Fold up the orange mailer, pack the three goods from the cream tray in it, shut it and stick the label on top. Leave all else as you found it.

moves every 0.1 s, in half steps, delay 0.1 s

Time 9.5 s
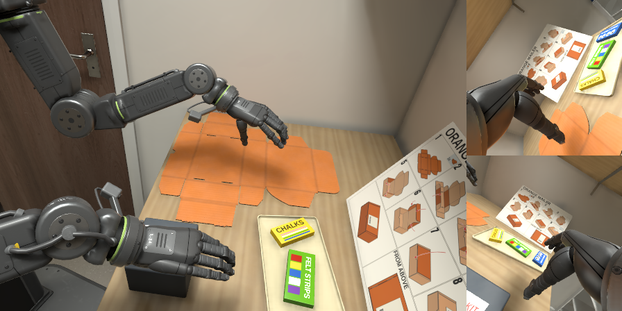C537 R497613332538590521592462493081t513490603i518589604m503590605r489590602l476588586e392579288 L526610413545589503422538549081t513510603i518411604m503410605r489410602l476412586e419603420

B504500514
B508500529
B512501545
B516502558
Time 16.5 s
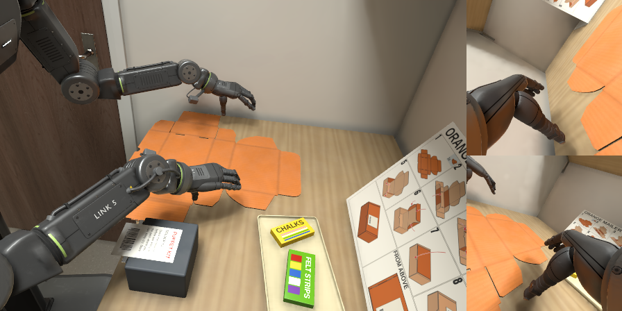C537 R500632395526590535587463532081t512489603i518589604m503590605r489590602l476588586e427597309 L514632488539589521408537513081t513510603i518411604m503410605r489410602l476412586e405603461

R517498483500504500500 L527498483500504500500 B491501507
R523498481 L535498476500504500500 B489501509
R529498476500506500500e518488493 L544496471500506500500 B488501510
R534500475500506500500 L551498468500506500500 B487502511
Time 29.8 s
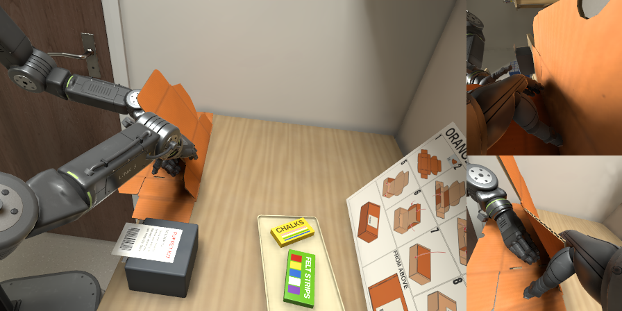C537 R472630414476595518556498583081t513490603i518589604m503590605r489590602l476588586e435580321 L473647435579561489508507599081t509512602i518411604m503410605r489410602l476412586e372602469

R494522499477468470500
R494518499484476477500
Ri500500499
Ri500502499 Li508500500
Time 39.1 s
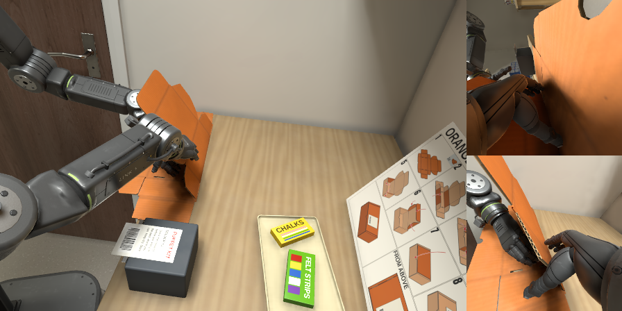C537 R473628414467589531568499574081t513490603i519590604m503590605r489590602l476588586e434581320 L473647435579561488509508599081t509512601i518413605m503410605r489410602l477412586e372601469

R518488503526534525500i499500500
R525490502528534524500
R532490504529532522500t500501500i500501500
R535492505531534521500
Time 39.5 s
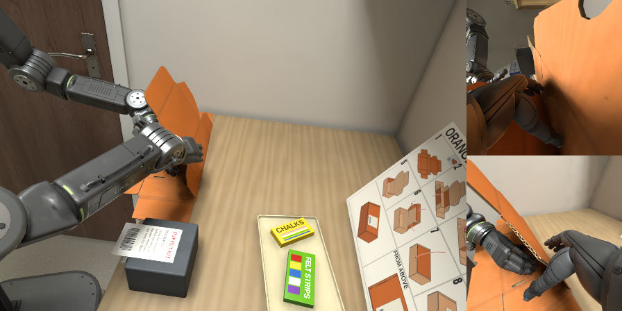C537 R476626415463578550580499559081t512488603i518589604m503590605r489590602l476588586e431584319 L473647435579561488509508599081t509512601i518413605m503410605r489410602l476412586e372601469

R535494505531532521500t501502500
R539496504531530524500
R543500501530528527500
R544502502528526531500
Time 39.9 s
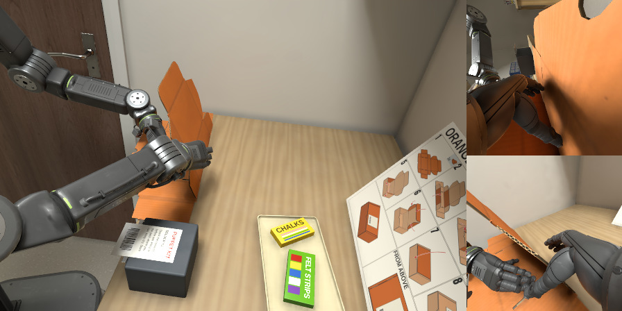C537 R483624416464563568589502545081t513490603i518589604m503590605r489590602l476588586e429587320 L473647435579561488509508599081t509512601i518413605m503410605r489410602l477412586e372601469

R543504498528524531500t500501500
R539500478523520528500t500502501
R530498449518514521500t500503501
R521494412512508514500t500500501
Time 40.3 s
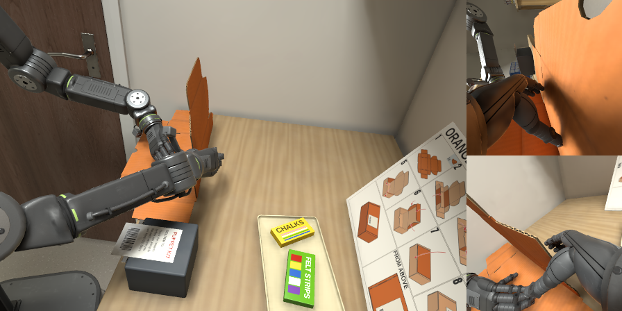C537 R489624414463548580593511536081t513492603i518589604m503590605r489590602l476588586e427589323 L473647435579561488509508599081t509512601i518413605m503410605r489410602l477412586e372601469

R513490385t500498500
R509486367
R505486368e475484417
R503490404
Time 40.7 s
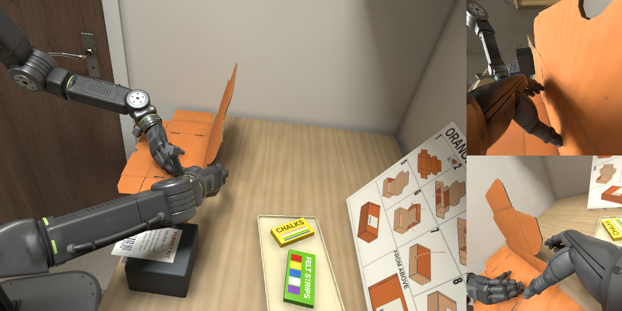C537 R491622395464544582593513534081t513490603i518589604m503590605r489590602l476588586e423588311 L473647435579561488509508599081t509512601i518413605m503410605r489410602l476412586e372601469

R501494445
R499498480500500500500
hold
R500500500
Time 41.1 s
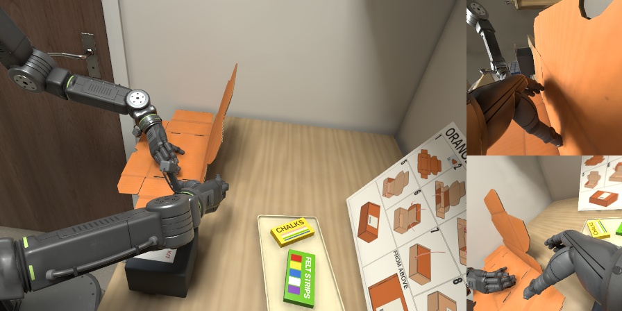C537 R491621388464544582593513534081t513490603i518589604m503590605r489590602l476588586e422587307 L473647435579561488509508599081t509512601i518413605m503410605r489410602l476412586e372602469

hold
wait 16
R484500500490496488500 L497502505504496502500
R469502500481492477500 L494492508503490503500
R456502500472488466500 L493482511503486503500
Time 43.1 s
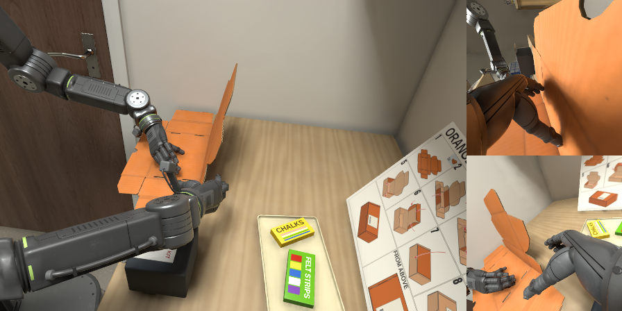C537 R490622388464547581593511535081t513490603i518589604m503590605r489590602l476588586e421586305 L473647435579561489508508599081t510511602i518413605m503410605r489410602l476412586e371602469

R450502500469486463500 L492476515503484503500t506497501
R448502500469486463500 L499478524502486514500i503508501
R445502499471486462500 L507482533500488528500t497502500i500501500
R445502499471486462500 L516488541499490543500t496503500i497490498
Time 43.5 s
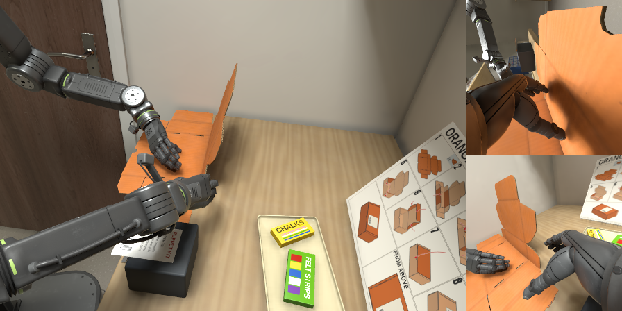C537 R483623387470566569592499540081t513490603i518589604m503590605r489590602l476588586e419583298 L473644438576565495500507600077t516507603i524425607m503410605r489410602l476412586e370601472

R446504498471486462500 L519492544499492548500i496487497
R448504500469486463500 L520494546498492551500t500502500i495489498
R446504501469486463500 L521494547498492551500t500501500i497494498
R446504501468486462500 L521494547498490551500
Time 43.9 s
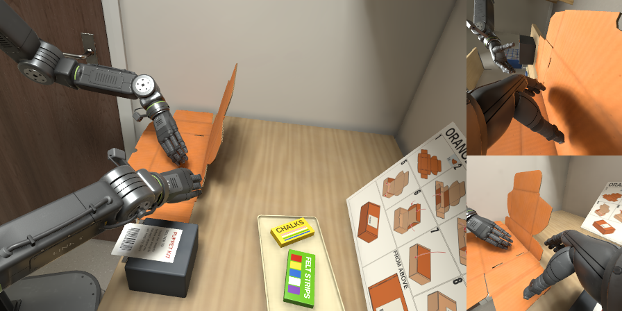C537 R475624386481581555587488548081t513490603i518589604m503590605r489590602l476588586e416582293 L475643444558582498493507599081t513511603i519412605m503410605r489410602l476412586e379596476

R445504499468486462500 L520494546498490551500
R445504499468486462500 L521494547498490551500
R446504498469486463500 L522496545497492549500
R446506498469486463500 L514506532500494537500
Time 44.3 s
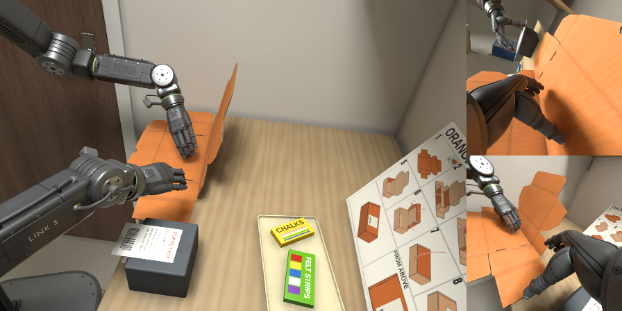C537 R467625386496592539579479557081t513490603i518589604m503590605r489590602l476588586e410584292 L478643452533594499486506599081t512511603i518411604m503410605r489410602l476412586e392589476

R446506498471486462500 L507518518
R445506499471486462500 L499528506
R445506499469486460500 L498530501
R445508499468486462500 L496524501
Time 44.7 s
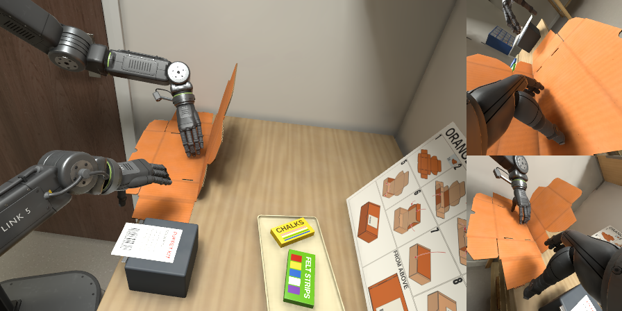C537 R460627385514596524570474567081t513490603i518589604m503590605r489590602l476588586e404587291 L479646455521598499484505599081t512511603i518411604m503410605r489410602l476412586e398587474

R445510499468488462500
R449510501469488463500 Lt502498501
R449510504469488463500 Li500501501
R450510503469486463500 Lt504497501
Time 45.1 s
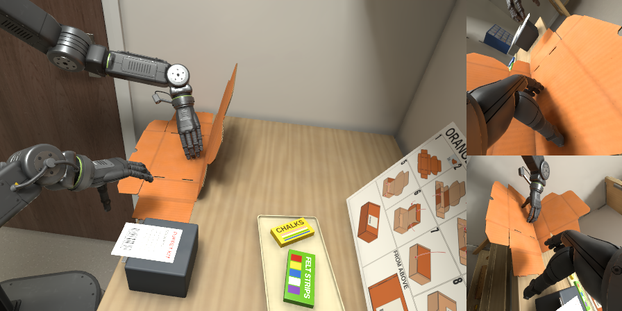C537 R452628384533594509559472576081t513490603i518589604m503590605r489590602l476588586e397590292 L479647455521598500483503599081t510512602i518411604m503410605r489410602l476412586e398587474

R446512504468486464500 Li500501500
R441518520469480466500e467520517
R435528541470476468500e472526529 Lt505496502
R432536556470470470500e475532539
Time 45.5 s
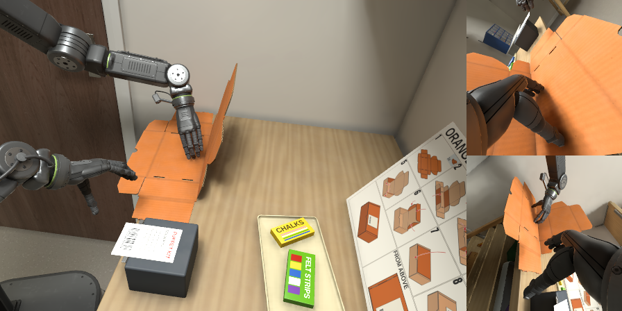C537 R443630384550586498546475585081t513490603i518589604m503590605r489590602l476588586e391593294 L479647455521598501483503599081t511513602i518412605m503410605r489410602l476412586e398587474

R430538563471468472500e475534545 Lt505495502
R427538566473468473500e476532546 Lt506495502i500499500
R427540566473468473500 Lt506494502i500498499
R430542566474470475500 Lm500501501
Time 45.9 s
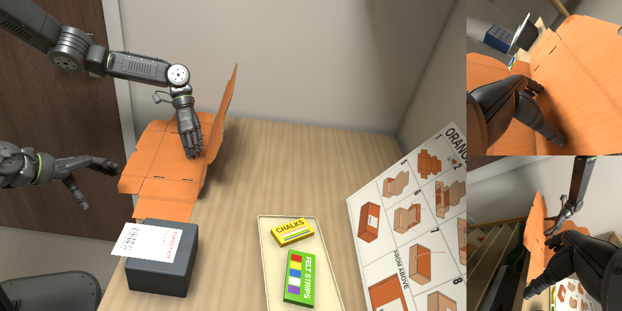C537 R433635394564576495528483595081t513490603i518589604m503590605r489590602l476588586e387599302 L479647455521598501483503599081t511512603i518412604m503410605r489410602l476412586e398586474

R437546571475472476500
R451556588483480483500 Lt507494503
R468566602491488492500
R487578610
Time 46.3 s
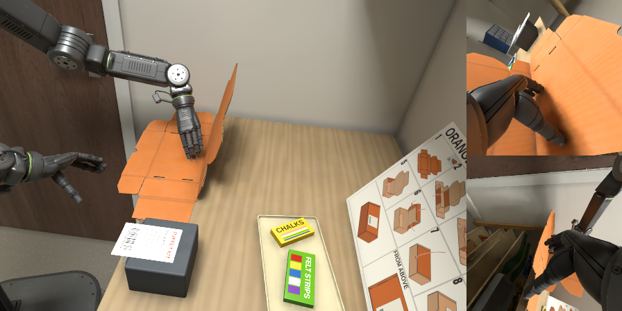C537 R423643405574567495513493599081t513490603i518589604m503590605r489590602l476588586e383604313 L479647455521598501484503599081t511512603i518412604m503410605r489410602l476412586e398586474

R503586607 Lt508494502i500498499
R523596596e513520612 Lt508493502m500502500
R535598583e522512604
R533574556
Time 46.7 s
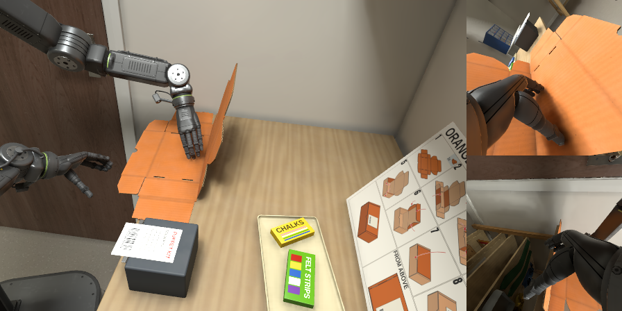C537 R424657422575566495512494599081t513490603i518589604m503590605r489590602l476588586e384608331 L479647455521598501484503599081t511512603i518412604m503409605r489410602l476412586e398586474

hold
R509518511 Lt508492503m500503501
Lt508492503
Li500498499
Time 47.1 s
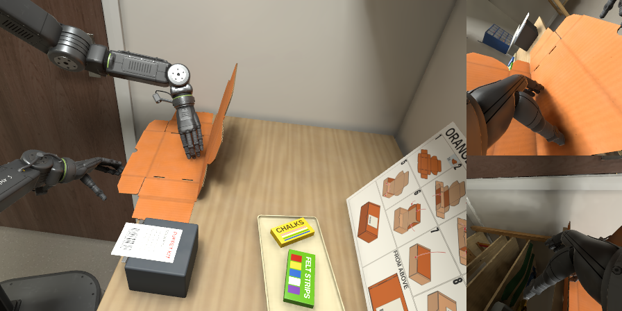C537 R427664427574567496511494599081t513490603i518589604m503590605r489590602l476588586e385608336 L479647455521598501484502599081t512511603i518411604m503410605r489410602l476412586e398586474

R501500502 Lt509492502
R511498501 Li500497499
R528496500
R546496498
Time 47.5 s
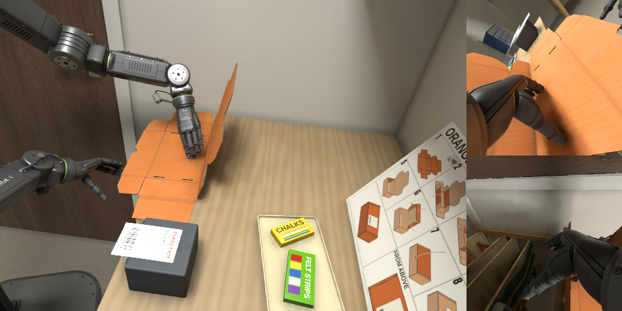C537 R428664427574567496511493599081t513490603i518589604m503590605r489590602l476588586e386608337 L479647455521598501484502599081t512511603i518410604m503410605r489410602l476412586e398586474

R554494499
R548480499500500503500 Li500501500
R533456499 Lt509491503i500502501m500504501
R524434498501500510500
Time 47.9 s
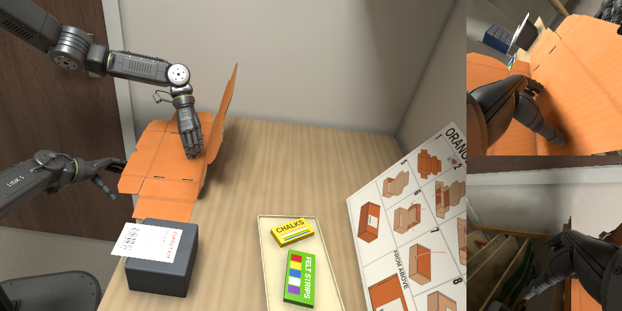C537 R435662427574567496511494599081t513490603i518589604m503590605r489590602l477588586e390608336 L479647455521598501484502599081t512511603i518409604m504410605r489410602l476412586e398586474

R527420498501500517500e545490476
R538418499502500524500l497500500e563484479 Lt510491502
R550420500501500533500l496501500 Lm501504500
R561430496502502537500l495501499 Li500502500
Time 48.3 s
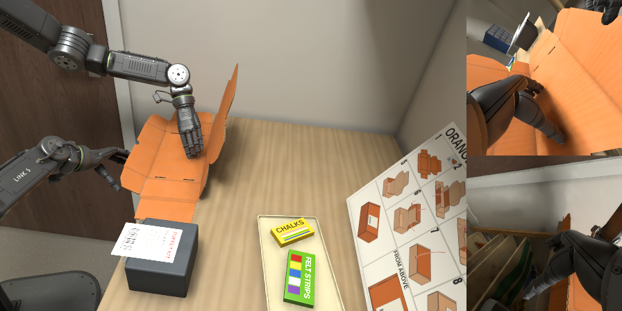C537 R439651426568573497511494599081t513490603i518589604m503590605r490590602l480586586e398606332 L479647455521598501484502599081t512511603i517410604m503410605r489410602l476412586e398586474

R571438495502502543500l495502499
R576450494503500541500l494502499
R574460495504500539500l493503499 Li501501501
R570476493504500536500 Lt511493502i501502502m501501501
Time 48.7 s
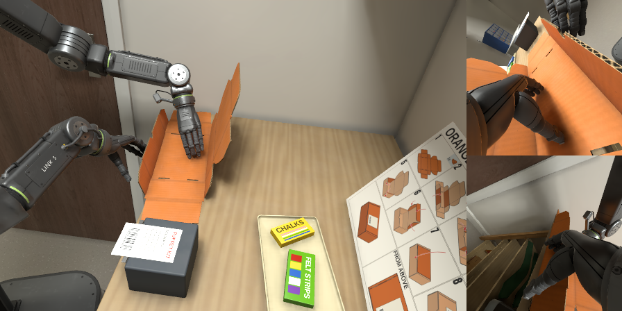C537 R449642425551586497512496599081t513490603i518589604m503590605r490590602l479586587e412601331 L480647455521598502484502599081t512510603i517412604m503413605r489410602l476412586e398586474

R563490494504502533500l494503498 Lt511494501i501501501m501500501
R551498496503502526500 L494516499t511495501i501500500
Rr497500500l501501499 Lt511496501m501499501
R517502499l503501499 Lt511497500m501499500
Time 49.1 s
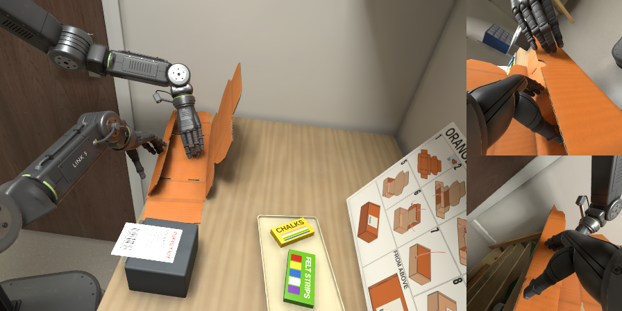C537 R457640425536593499512496599081t513490603i518589604m504590605r493591602l473587586e420596331 L480646455521598501484502599081t512510603i518412605m503413606r489410602l476412586e398586474

Rr496499501l503501499 Lt511497500m501498500
Rr496499501 Lt511497500i500498499
R504502499498502501500r496499501 Lt512497500m501497500
Rr495499501 Lt510497500
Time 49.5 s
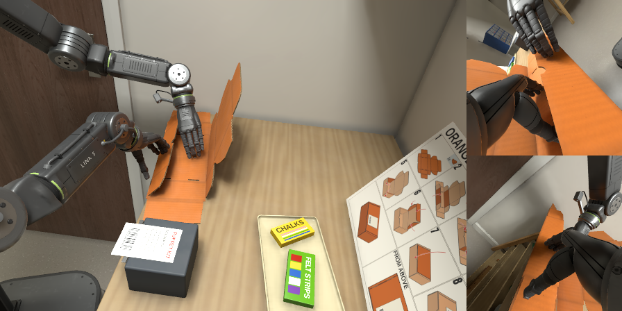C537 R459640425534594499513496599081t513490603i518589604m504590605r492591602l477585587e420596331 L480647455521598501484503599081t512510603i518413605m503413606r489410602l476412586e399586474

Lt508497501i501497499m501496500
R502502499r495498500 Lt506497501
Rr495498500 Li501497499
Lt504497500m501496499
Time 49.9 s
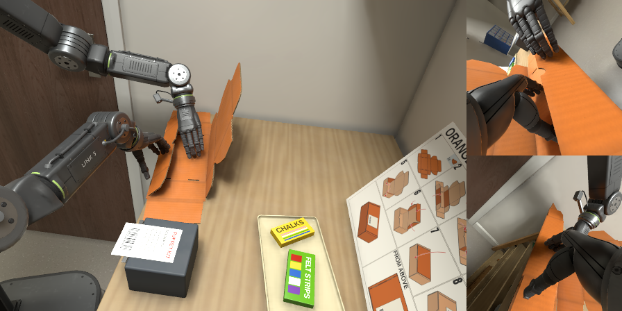C537 R459640425534594499513497599081t513490603i518589604m503590605r489591602l477585587e420596332 L480647455521598500484503599081t512510603i518411604m503411606r489410602l476412586e398586474

Lt505497500i500498499
Rr498498501 Lt504497500
Lt502497501
Lt506497501
Rr499498501 Lt505497501i501498499
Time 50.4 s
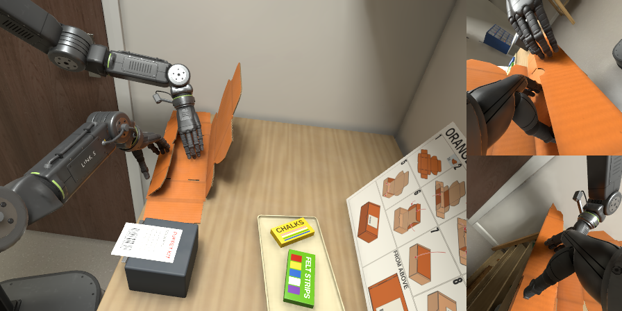C537 R459640425534594499513497599081t513490603i518589604m503590605r488591602l477585587e420596332 L479647455521598500483503599081t510510602i517411604m503409605r489410602l476412586e398586474

Lt504496501m501500500
Lt506497501
Rr500497500
hold
Lm501501501
hold
Li501497499m501502501
hold
Rr500496502
hold
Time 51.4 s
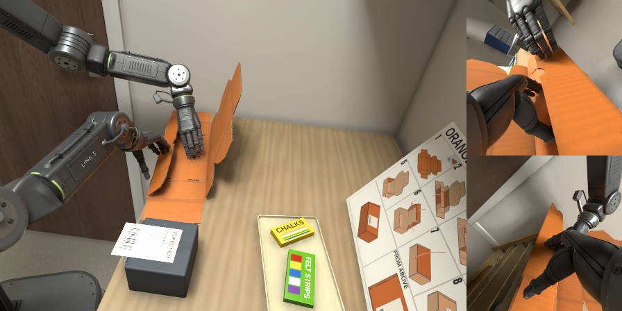C537 R459640425534594499513497599081t513490603i518589604m503590605r489591601l477585587e420596331 L479647455521598500484504599081t510510602i518410604m504409605r489410602l476412586e398586474

Lm501503501
Li501500500
Rr501496501 Li501501500
hold
Lm500504501
Rr500496501 Lt502496501i500502501
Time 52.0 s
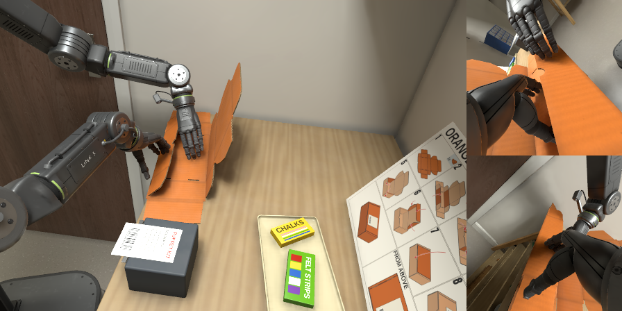C537 R459640425534594499513497599081t513490603i518589604m503590605r490590602l477586587e420596331 L479647455521598500484504599081t510511601i519409603m504409605r489410602l476412586e398586473

hold
Li499502501
Li499502501
Rr499497501 Lm501505502
Li500503501
hold
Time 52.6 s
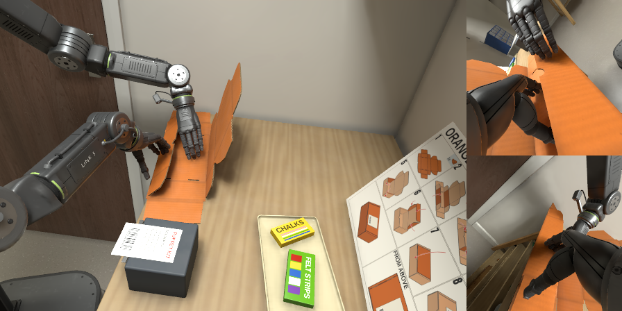C537 R459640425534594499513497599081t513490603i518589604m503590605r490590602l477586587e420596331 L479647455521598499484504599081t509511601i518411604m503409605r489410602l476412586e398586473

Lm501505501
hold
hold
Lm502506501
hold
hold
Rr499498501
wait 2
Li500502500
hold
Rr498498501
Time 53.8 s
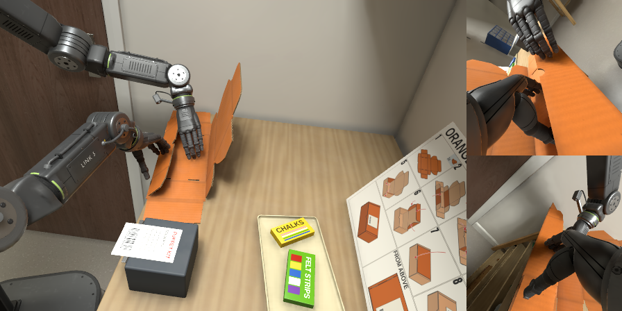C537 R459640424534594499513497599081t513490603i518589604m503590605r490590602l477586587e420596331 L479647455521598499483504599081t510511601i518411604m503410605r489410602l476412586e398587473

Li500504501m502506501
Li500506502
Li500508503m502507501
Rr499498500 Lt503495502i500509503
Li500508502
Lm501506501
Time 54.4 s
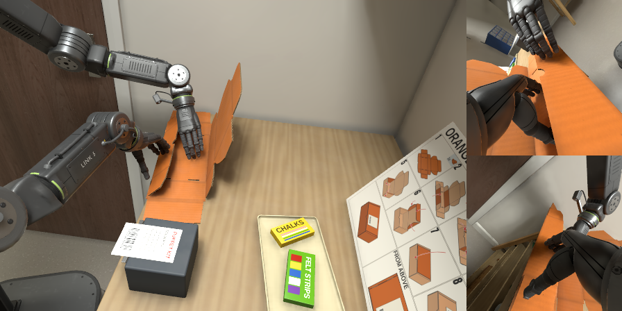C537 R459641424534594499513497599081t513490603i518589604m503590605r489590602l477586587e420596331 L479647455521598499483505599081t510511601i517413605m504411605r489410602l476412586e398587473

hold
Li500508502
Li500509502m501505501
hold
Li500510502m501504501
Li500511503
Li500512503
Lm500503501
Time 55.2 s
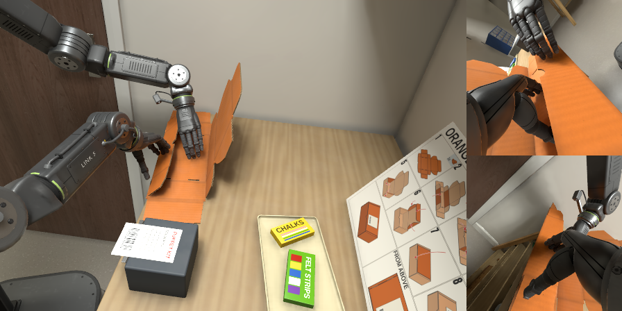C537 R459641424534594499513497599081t513490603i518589604m503590605r490590602l477586587e420596331 L479647455521598498484505599081t509511601i517414605m504412605r489410602l476412586e398586473

Rr498499500 Li501511502
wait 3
Lm500502500
Rr499498501
hold
Lm500501500
Lt506496501
Lm500500501
hold
Rr498499501 Lm500499500
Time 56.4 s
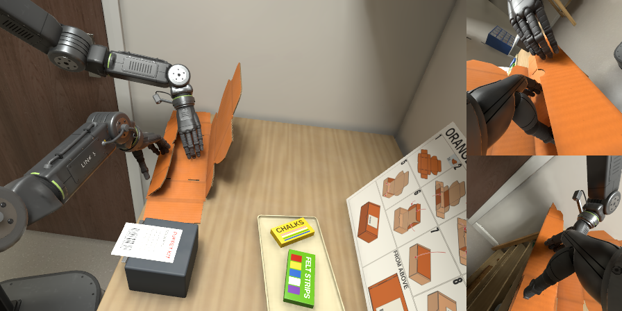C537 R459641424534594499513497599081t513490603i518589604m503590605r490590602l477586587e420596331 L479647455521598499484505599081t510511601i517414605m504412606r489410602l476412586e398586473

hold
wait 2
R478498502498502488500 Lm500499500
R454498504498502476500
R431506508497502466500 Li502511503
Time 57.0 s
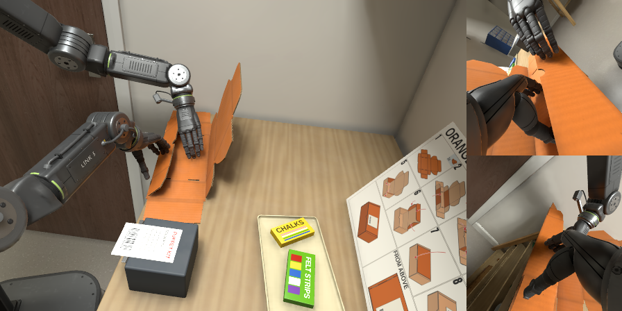C537 R458640425536593498513497599081t513490603i518589604m503590605r488590603l477586587e418597331 L479647455521598499484505599081t510511601i518414605m504411605r489410602l476412586e398586473

R420516510496500461500r500499500 Lt506496502
R421516511498500463500 Li501511502
R430506509498500470500r501500500 Lt505496502i501510502
R443476506499500480500 Lt506496502
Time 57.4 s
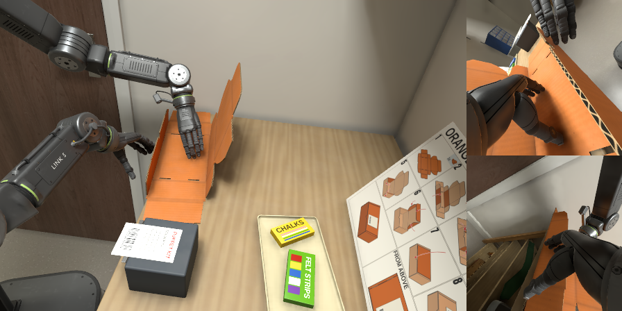C537 R447642426554584497513495599081t513490603i518589604m503590605r488589603l477586587e406603331 L479647455521598499484505599081t511511602i518415605m504410606r489410602l476412586e398586473

R454450504r501501499 Lt505496501
R471452503 Lt502495501
R486468502 Lt506496501
Lt505496501
